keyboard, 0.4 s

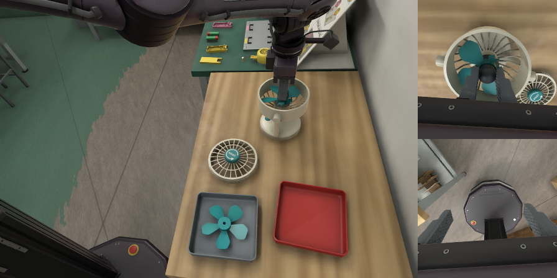R -243 501 -75, 0 100 0, -62 0 -78, 110. L 124 498 522, 0 100 0, -25 0 -97, 25. Base. Camera 1436, -11 79 61, 99 14 0

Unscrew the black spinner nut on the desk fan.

L> d1 r1 q49 x24
